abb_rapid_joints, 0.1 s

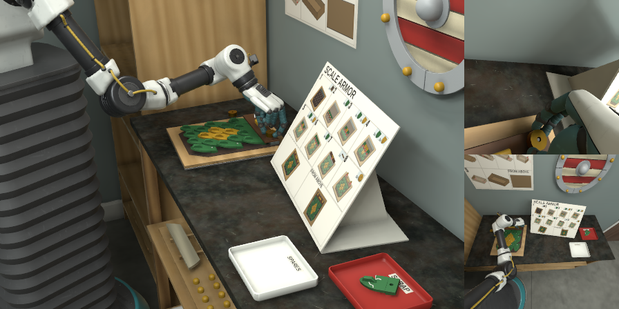R joints 15 26 79 -9 -80 68, 463 -508 48, 1 0 -100, 33 -94 0, 20, tips 16 28 124, 24 63 125, 7 64 125, -10 42 57, -22 41 52. Torso joints 456. Base. Camera -675 -1574 748, 61 66 -44, 72 -69 -4
MoveAbsJ [15.3,25.6,79.4,-9.1,-80.3,67.7], vmax, fine, tool0;
g_MoveTo 20.4;
Set_thumb [15.5,28.2,124.4];
Set_index [24.3,63.1,125.4];
Set_middle [6.5,63.9,125.3];
Set_ring [-9.9,41.6,57.2];
Set_little [-21.8,41.2,52.3];
Set_torso [456.1];
Set_base [0.0,0.0,0.0];

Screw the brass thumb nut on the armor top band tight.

MoveAbsJ [25.1,20.8,66.6,-18.2,-91.5,87.9], vmax, fine, tool0;
g_MoveTo 5.4;
Set_thumb [16.6,39.7,121.5];
Set_index [23.1,57.6,123.8];
Set_middle [6.2,58.5,123.4];
Set_ring [-10.0,41.7,56.5];
Set_little [-21.8,42.2,50.3];
Set_base [-0.1,-0.1,0.0];
